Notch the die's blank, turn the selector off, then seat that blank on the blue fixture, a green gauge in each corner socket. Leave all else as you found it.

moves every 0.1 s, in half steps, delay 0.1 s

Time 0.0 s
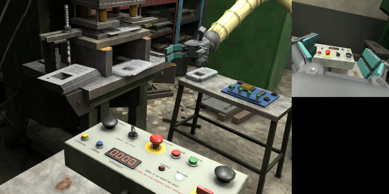C524 R540573493442507419420513558112e657513606

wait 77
R480518474512488499460
R461534448521476499460
R451542434523472499460
R453542435525472499460
R456538441525474499461
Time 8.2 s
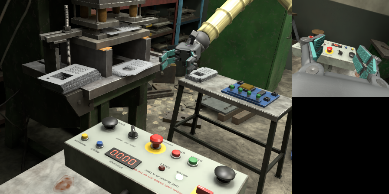C524 R533579484454517413412507547075e643504593

R456540441525474499500
R454542438526474498500
R454540438526472498500
R456538441525474499500e429486373
R456540441524474501500
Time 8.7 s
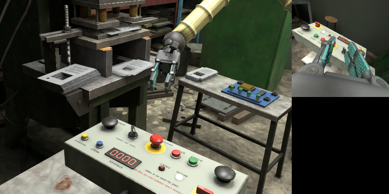C524 R520591467481541411402499520037e616494554

R454540440525474499500
R454540440523474499500
R454540440523474499500
R457540444523474499500
R465540450521478499500
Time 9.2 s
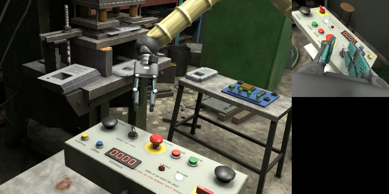C524 R508601453502558418400499497037e602499529

R476542460515486501500
R489544474508492502500
R497542485
R499528493
hold
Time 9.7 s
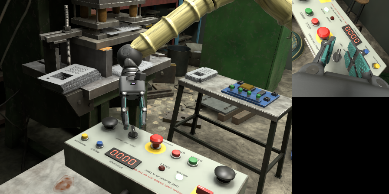C524 R503613443513567427401500483037e593509513

hold
hold
hold
hold
hold
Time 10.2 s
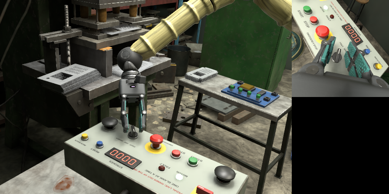C524 R502614443512567427401500484037e592509513

hold
hold
hold
hold
hold
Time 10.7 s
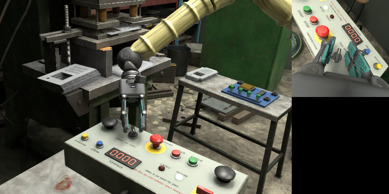C524 R502614443512567427401500484037e592509513

hold
hold
hold
hold
hold
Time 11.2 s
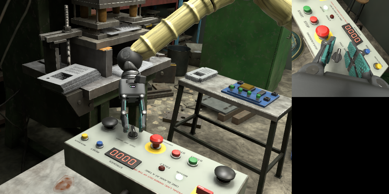C524 R502614443512567427401500484037e592509513

R501504503500500500463
R500508504
R500506504
R502502501501502498500
R500502500500514500500
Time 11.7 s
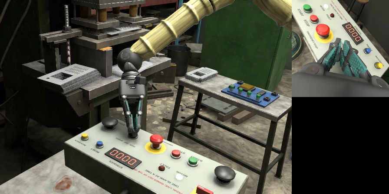C524 R502615444512567427401500484010e592510513

R500502500500528500500
R498500499500534500500
R498500499501534498500
R497500501501534498500
R497500501501536498500
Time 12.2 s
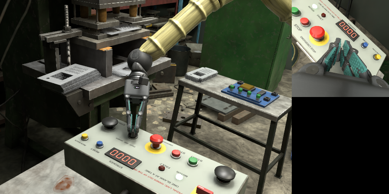C524 R502615444492567426401500510010e597502517

R497500501501536498500e520472501
R497500501501534498500
R498500499501534498500
R497500501501536498500
R497500501501534498500
